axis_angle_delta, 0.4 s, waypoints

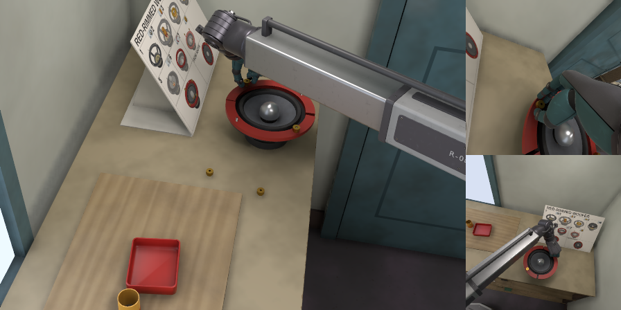R 762 -380 116, -1 0 -100, -45 -89 1, 20, tips 15 31 122, 24 66 123, 6 66 123, -9 31 78, -19 33 70. Base. Camera 383 818 1059, 23 -68 -70, -92 -37 7

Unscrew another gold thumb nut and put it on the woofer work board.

position: 0.0 0.0 0.0; gripper: 0.0; thumb: 0.3 2.1 -0.8; index: -0.2 -1.3 -0.3; middle: -0.1 -1.1 -0.4; ring: 0.0 -0.1 -0.4; little: 0.2 -0.1 -0.4
base: 0.0 0.0 0.0
